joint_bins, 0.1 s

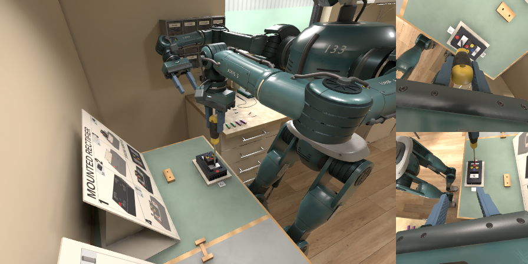R joints 112 72 -112 94 -36 85 -87, 406 -285 265, -19 70 -68, 97 26 -1, 54. L joints 91 6 -83 91 91 -97 -71, 407 -54 214, 0 0 -100, 40 -92 0, 32. Torso joints 421. Base. Camera 647 416 528, -31 -79 -54, -92 39 -5

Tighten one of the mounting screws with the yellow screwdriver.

128 128 128 128 128 128 128 124 127 128 129 128 127 127 86 2 128 128 128 128
